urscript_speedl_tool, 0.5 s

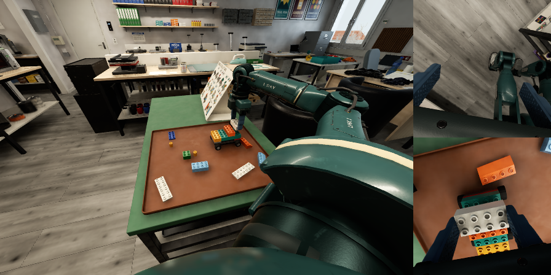R 135 328 542, 1 100 0, 25 0 -97, 62. L -407 274 -142, 0 100 1, 71 0 70, 110. Base. Head -44 37. Camera 1297, 0 60 80, 100 0 0

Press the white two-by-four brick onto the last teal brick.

speedl(in_tool([-0.001, 0.000, 0.039, 0.00, 0.00, 0.00]), a=5) # right
rq_move(133) # right
speedl(in_tool([0.000, 0.000, 0.000, 0.00, 0.00, 0.00]), a=5) # left
rq_move(0) # left
set_base([0.000, 0.000, 0.000])
set_head([0.00, 0.00])
